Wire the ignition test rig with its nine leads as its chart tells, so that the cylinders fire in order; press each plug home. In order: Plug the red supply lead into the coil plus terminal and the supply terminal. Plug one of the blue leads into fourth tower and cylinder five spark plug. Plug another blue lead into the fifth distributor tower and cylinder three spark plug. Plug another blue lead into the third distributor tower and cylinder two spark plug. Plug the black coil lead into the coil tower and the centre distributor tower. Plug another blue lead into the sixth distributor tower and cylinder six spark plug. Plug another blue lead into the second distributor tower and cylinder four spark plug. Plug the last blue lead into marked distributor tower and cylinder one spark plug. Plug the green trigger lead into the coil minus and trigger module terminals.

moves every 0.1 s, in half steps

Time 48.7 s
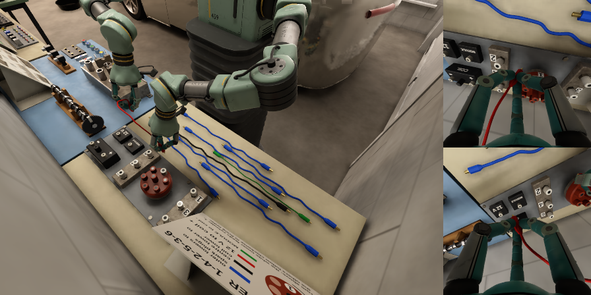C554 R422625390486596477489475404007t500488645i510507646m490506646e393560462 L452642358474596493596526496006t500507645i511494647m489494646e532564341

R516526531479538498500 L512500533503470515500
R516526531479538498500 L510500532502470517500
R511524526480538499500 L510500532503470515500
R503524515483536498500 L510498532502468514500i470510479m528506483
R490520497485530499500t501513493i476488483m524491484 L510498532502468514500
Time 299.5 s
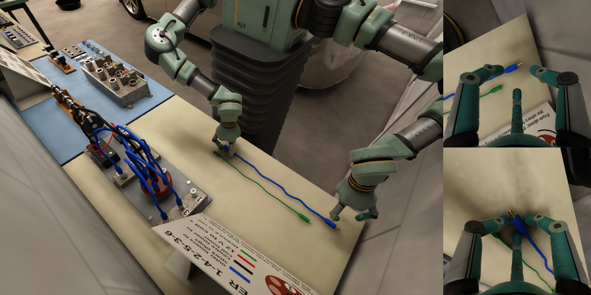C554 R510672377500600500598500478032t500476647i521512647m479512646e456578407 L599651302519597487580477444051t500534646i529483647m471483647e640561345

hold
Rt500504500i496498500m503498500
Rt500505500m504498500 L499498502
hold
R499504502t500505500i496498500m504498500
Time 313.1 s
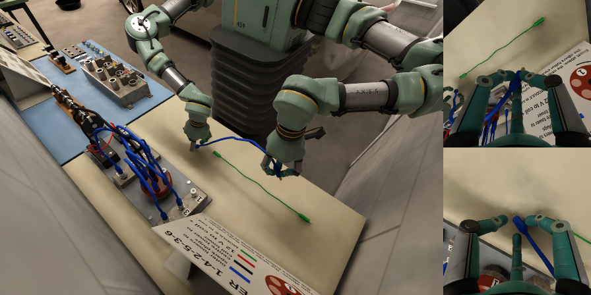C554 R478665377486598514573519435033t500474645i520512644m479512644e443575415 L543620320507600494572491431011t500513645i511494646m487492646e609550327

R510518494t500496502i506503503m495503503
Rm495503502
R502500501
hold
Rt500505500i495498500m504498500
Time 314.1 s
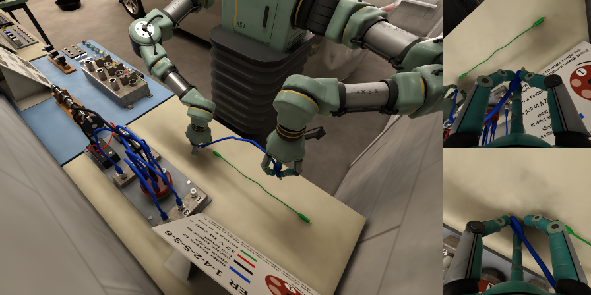C554 R479668376486598513573519435028t500479647i518510647m480512647e445577414 L543620320507600494572491431011t500513645i511494646m487492646e609550327

Rt500505500i495497500m504498500
Rt500505500i495497500m504498500 Lt499484491i476509485
Rt500505500i495497500m504498500
Rt500500499i494497499m504497500
Rt500499500i498499499m502499500
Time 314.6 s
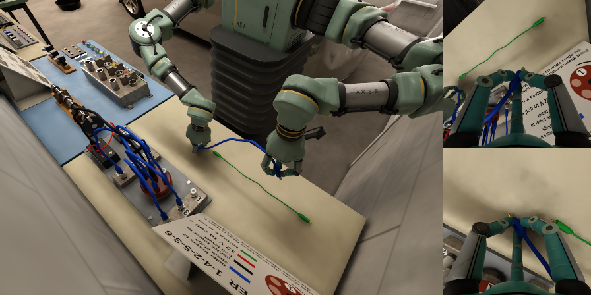C554 R479668376486598513573519435017t500484647i513507648m484509647e445577414 L543620320507600494572491431011t500513645i511494646m487492646e609550327

Rt500510496i488493493m511494494
Rt500520491i477487484m522488486 Lt499483491i476510484m525514483
Rt500525485i470483476m529484478 Lt499483490i475510483m526514482
Rt500521488i473485480m526486482 Lt499483490
Rt500517490i476487483m523488485 Lt499483490
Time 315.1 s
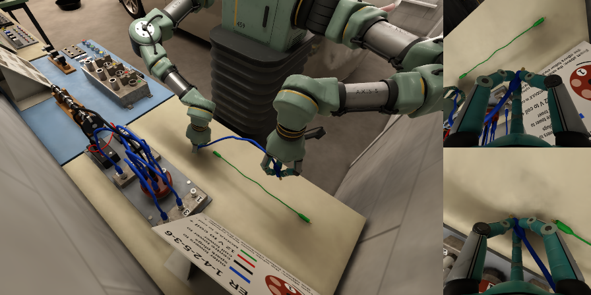C554 R479668376486598514573519435011t500487646i511506646m486507645e445577414 L543620320507600494572491431011t500513645i511494646m487492646e609550327

Rt500515492i479489486m520489488 Lt499483490m526514481
hold
Rt500517490i476487483m523488485
Rt500520489i473486480m526486482
Rt500522487i471484477m528485479
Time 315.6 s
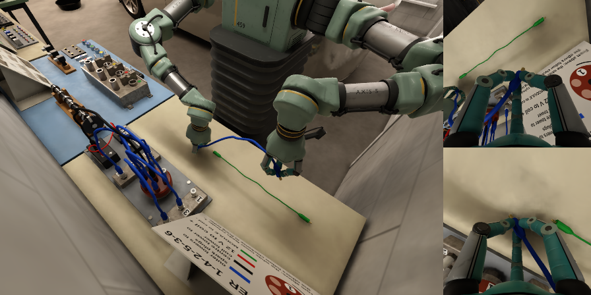C554 R479667376486598514573519435011t500487646i510506646m486507646e445577414 L543620320507600494572491431011t500513645i511494646m487492646e609550327

R497486501496506500500 L495500504501496503500
R496462495488518501500i471485477 L486504506501488507500
R494442490480530499500t500520488i473486479m526487482 L477508506502478510500
R493432487478536500500t500515492i478490486m520490489 L471510508502474513500
R493438487476538499500 L469512508502472514500
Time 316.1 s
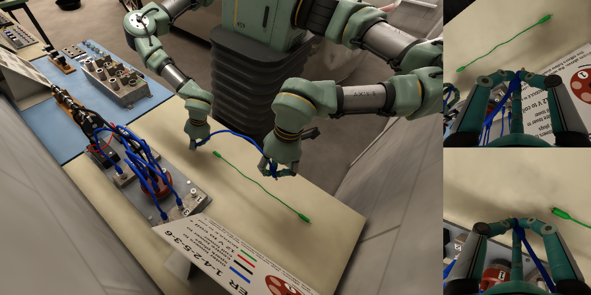C554 R479660374487599507564513424011t500487646i511506646m487507645e441571415 L540622321503600496579495439011t500513645i511494646m487492646e608551327

R494446486478538500500m520490488 L468512510503472515500
R493456487478538500500 L470514509502472517500
R494462486479538498500 L470512509501472516500
R493464487479538498500 L471514508502472514500
R493464487478538500500 L469512508502472514500
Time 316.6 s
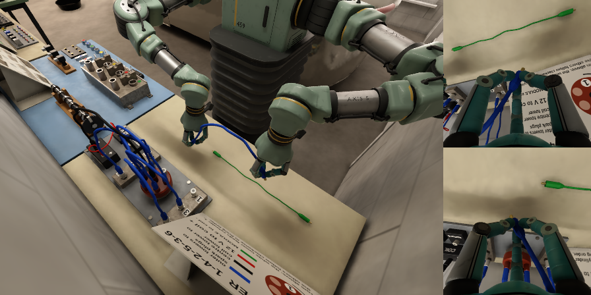C554 R477651370488599494540499408011t500487646i510506646m486507646e437564417 L533625322492600496590505456011t500513645i511494646m487492646e607553326

R495464488478538500500 L469512508503472515500t499483490i474511482m527515480
R495466488478538500500 L469512508503472515500
R495468488478538500500 L470512509503472515500t499482490i473511481m528515479
R496466487476536499500 L470514509502472514500t499481489i472511480m529516478
R496468487476536499500 L470514509502472514500t499481489i472512480
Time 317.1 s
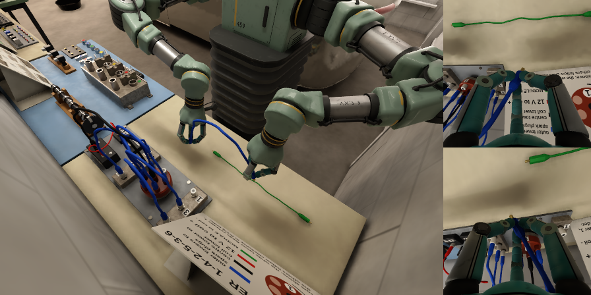C554 R476645367485597482514484402011t500487646i510506646m486507646e435558419 L526629323483598496596516476011t500513645i510494646m487492646e605556326

R494466486478538500500 L470512509501472516500t499481489i471512479m530516477
R493466487478538500500i478491486m521491488 L469512508501472516500
R495466488478538500500 L469512508502472514500
R495466488478536500500 L469514508502472514500
R496466487478536500500 L469514511502472514500
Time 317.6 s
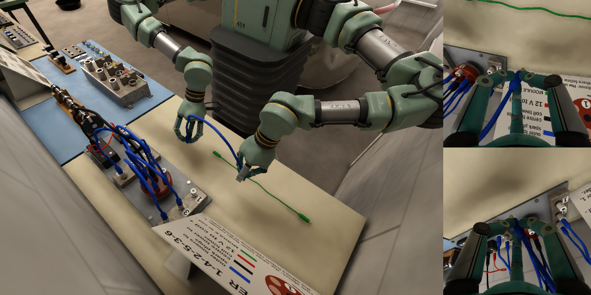C554 R475638363479593471487468406011t500487646i510506646m486508646e436554419 L519632324474596493596526496011t500513645i510494646m487492646e603559325

R496468487478538500500 L469512511503472515500
R496468487478538500500 L469512511503472515500
R494468486478538500500e512490490 L470512509503472515500
R492468485478536500500 L470514509502472514500e480514496
R488472480479534498500 L469514508502472514500
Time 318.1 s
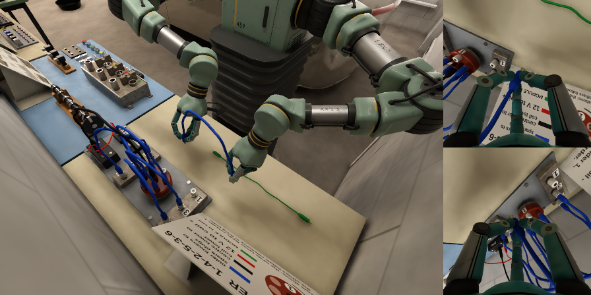C554 R473632359470588463463454420011t500487646i510506646m486508646e438550417 L513635325465593489592536516011t500513645i510494646m487492646e601563325

R483480473480530499500 L468514510502472514500
R472492463485524499500 L468514510502472514500
R460506452491518500500 L469512511501472516500
R450518444493510501500i477491486m521492488 L473510508502476514500
R446528440 L484506505500484509500
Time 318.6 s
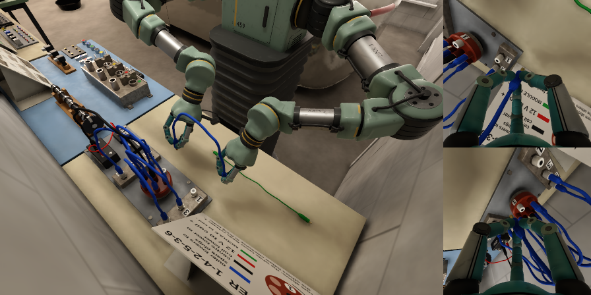C554 R467631350464584460450447432011t500487646i510506646m486508646e439552416 L506639326459589482582545534011t500513645i510494646m487492646e597567324

R447532443497502501500t500517490i476490484m523491486
R452532450t500516491m522491487
R461530459t500517490i474489482m524490485 L500496504500500500500
R470528471t500519489i472487480m527488483
R481520481t500515492i477491485m521491488
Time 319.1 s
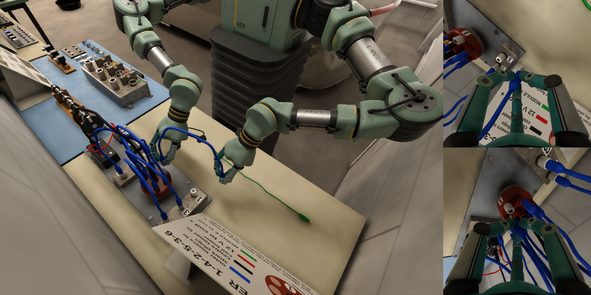C554 R457638339464584460449446433011t500488645i510507646m487508646e439561415 L505639326458589481580546537011t500513645i510494646m487492646e596568324

R489510492
R496502498
hold
hold
R502500505496506495500
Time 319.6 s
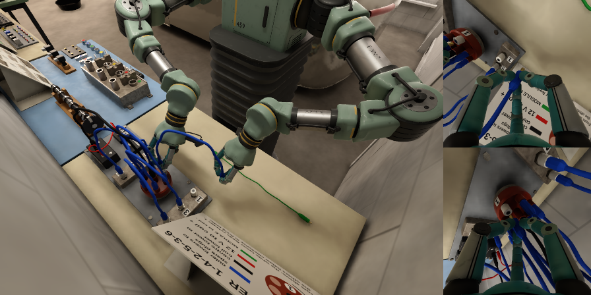C554 R455640338464584460449446433011t500488646i510507646m486509646e440562415 L505639326458589481580546537011t500513645i510494646m487492646e596568324

R503502506492510494500
R503506506494510495500
R502508505
R501508503
R501510503 Lt499481490
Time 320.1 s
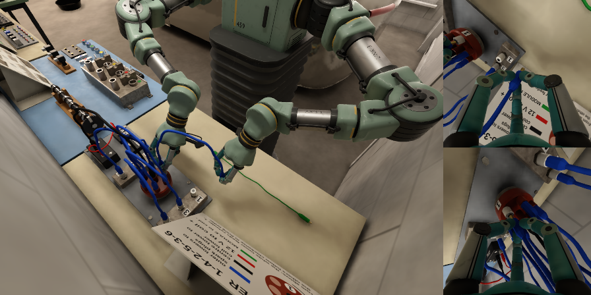C554 R456642338464584459445445437011t500488646i510507646m486509646e439564415 L505639326458589481580546537011t500513645i510494646m487492646e596568324

R501510503 Lt499481490
R500512504i476491485m522492488 Lt499482489
Rt500515491i475490483m523491486 Lt499481489
Rt500517490i473488481m526489484 Lt499481489
Rt500519488i470486478m529487481 Lt499482489
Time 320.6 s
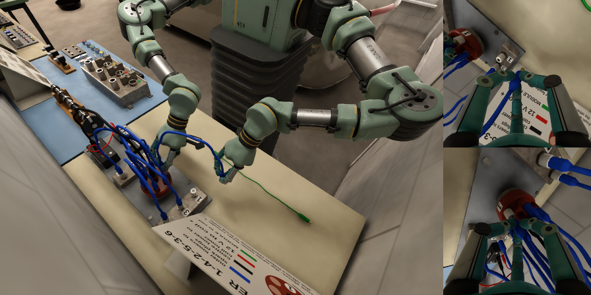C554 R456643338464584459445445437011t500489645i510508646m486510646e440566415 L505639326458589481580546537011t500513645i510494646m487492646e596568324

R501502503t500520488i469485476m530486480 Lt499482489
Rt500519488m530486479 Lt499482489
Ri469486476 Lt499482489
Rt500519488i468485475m530485479 Lt499482489
R501508503 Lt499482489
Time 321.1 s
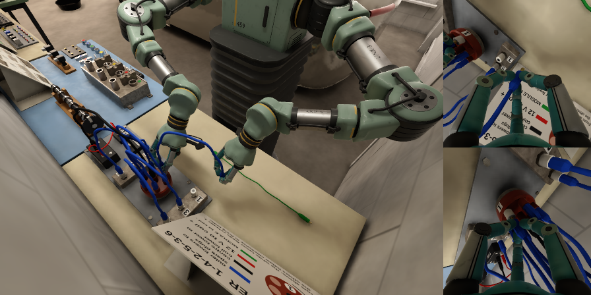C554 R456643338464584459445445437010t500489645i510508646m486510646e440566415 L505639326458589481580546537011t500513645i510494646m487492646e596568324

R501514503i468485474m531485478 Lt499482489m530515477
R500520504 Lt499482489
R501520503 Lt499482489
R500524504i469485475m530486479 Lt499482489
R500528504 Lt499482489
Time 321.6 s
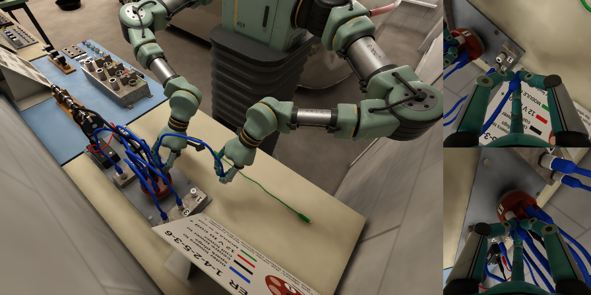C554 R456645338463583458445444438010t500491644i510509646m487511646e440568415 L505639327458589481580546537011t500513645i510494646m488492646e596568324

R500532504 Lt499482489
R501532503 Lt499482489
R501528503t500518488i472480476m528480478 Lt499482489
Lt499482489
R501526503502500496500 Lt499482489
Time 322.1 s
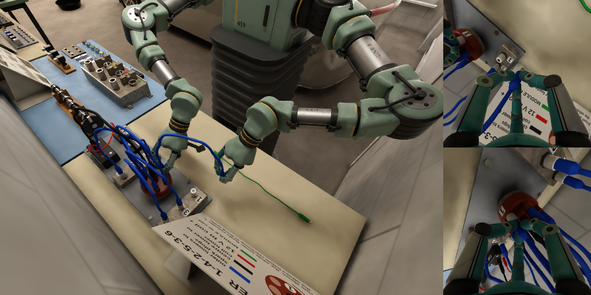C554 R456647338463583458445444438011t500492643i510510646m486512645e441569415 L505639327458589481580546537011t500513645i510494646m488492646e596568324

Lt499482489
Lt499482489
Lt499482489
Lt499482489
Lt499482489
R501522503 Lt499482489
R501514503 Lt499482489i471511478
R499506502 Lt499482489
R501500503 Lt499482490
R501496503 Lt499482490
